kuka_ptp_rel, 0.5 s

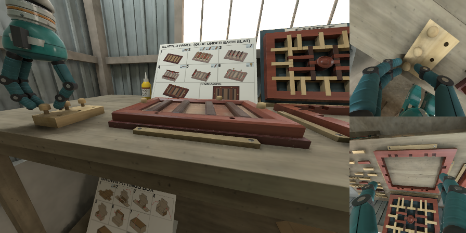R joints 126 117 -60 134 107 -102 -42, 370 -371 203, 29 -17 -94, 2 98 -17, 126, tips 0 -75 146, 12 74 147, -12 74 147. L joints 108 109 -74 132 -78 90 -12, 363 367 50, -7 12 -99, 48 -86 -14, 25, tips 0 22 146, 12 -20 146, -12 -20 147. Torso joints 349. Base. Head 14 17. Camera 181 23 95, 93 23 -30, 25 -97 0

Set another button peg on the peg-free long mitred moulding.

L: PTP_REL {A1 -0.46, A2 -0.16, A3 -0.26, A4 0.13, A5 -0.50, A6 -0.56, A7 0.18}
L: GRIP(16.3)
L: SET_thumb({thumb_x 0.0, thumb_y -6.6, thumb_z -0.2})
L: SET_index({index_x 0.0, index_y 5.1, index_z 0.1})
L: SET_middle({middle_x 0.0, middle_y 6.1, middle_z 0.1})
